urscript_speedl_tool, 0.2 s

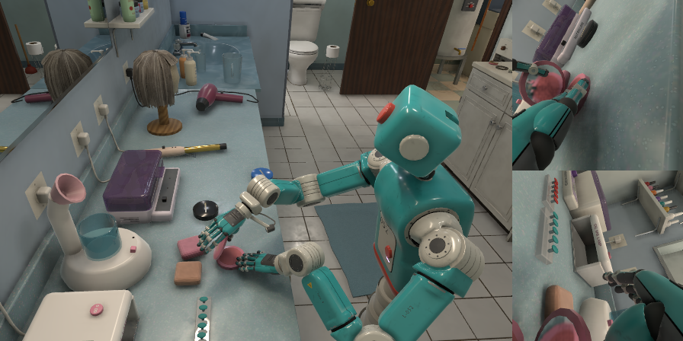R -71 590 565, -50 86 -14, -49 -41 -77, 63, tips 10 -18 76, 13 79 78, 3 80 77, -8 79 75, -19 77 62. L 39 672 551, -12 99 8, 83 14 -54, 20, tips 37 -69 49, 17 -95 64, 2 -102 66, -12 -96 65, -26 -81 57. Camera 1483, 2 56 83, 100 -3 0

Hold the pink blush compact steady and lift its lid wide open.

speedl(in_tool([-0.095, 0.069, 0.048, 0.28, 0.20, -0.47]), a=5) # right
rq_move(0) # right
set_thumb([0.000, 0.000, 0.000]) # right
set_index([0.000, 0.000, 0.000]) # right
set_middle([0.000, 0.000, 0.000]) # right
set_ring([0.000, 0.000, 0.000]) # right
set_little([0.000, 0.000, 0.000]) # right
speedl(in_tool([0.000, 0.000, 0.000, 0.00, 0.00, 0.00]), a=5) # left
rq_move(237) # left
set_thumb([0.000, 0.000, 0.000]) # left
set_index([0.000, 0.000, 0.000]) # left
set_middle([0.000, 0.000, 0.005]) # left
set_ring([0.001, 0.004, 0.005]) # left
set_little([0.000, 0.000, 0.000]) # left
